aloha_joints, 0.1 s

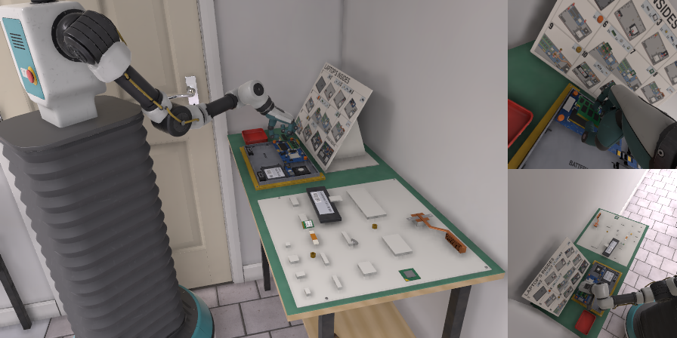R joints 31 -5 62 -28 -63 42, 606 -244 50, 1 0 -100, 82 -57 0, 14, tips 18 26 107, 18 66 108, 7 45 66, -10 41 59, -21 40 54. Torso joints 436. Base. Camera -422 -1163 642, 61 65 -46, 70 -71 -7
[0.540, -0.085, 1.074, -0.492, -1.103, 0.739, 0.15, 0.018, 0.026, 0.107, 0.018, 0.066, 0.108, 0.007, 0.045, 0.066, -0.010, 0.041, 0.059, -0.021, 0.040, 0.054, 0.436, 0.000, 0.000, 0.000]

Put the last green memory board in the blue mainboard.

[0.554, -0.090, 1.047, -0.502, -1.094, 0.748, 0.11, 0.018, 0.028, 0.106, 0.018, 0.063, 0.107, 0.007, 0.045, 0.066, -0.010, 0.041, 0.059, -0.021, 0.040, 0.054, 0.436, -0.001, -0.001, 0.000]
